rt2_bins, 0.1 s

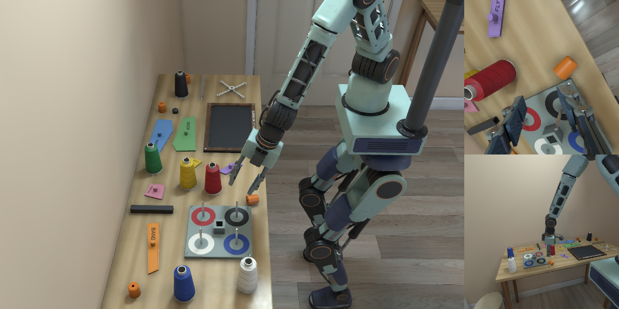R 420 251 100, 33 -4 -94, -90 29 -32, 50. Base. Camera 446 1174 1057, 1 -74 -67, -100 -1 1

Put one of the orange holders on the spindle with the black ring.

0 126 127 127 134 128 116 162 128 128 128
